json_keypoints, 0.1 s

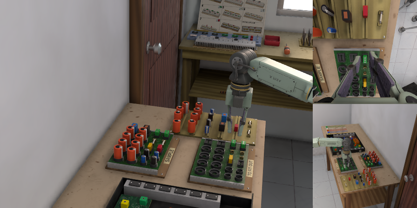R 698 -139 81, 1 0 -100, -77 64 0, 23. Base. Camera 1544 939 809, -40 -81 -43, -90 44 3
{"arm": {"points": [697.7, -139.5, 200.8, 714.9, -153.1, 80.9, 681.9, -125.7, 80.7]}, "base": [0.0, 0.0, 0.000]}

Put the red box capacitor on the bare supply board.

{"arm": {"points": [660.6, -184.5, 196.8, 677.2, -198.5, 76.8, 644.1, -171.0, 76.8]}, "base": [0.2, 0.0, 0.000]}
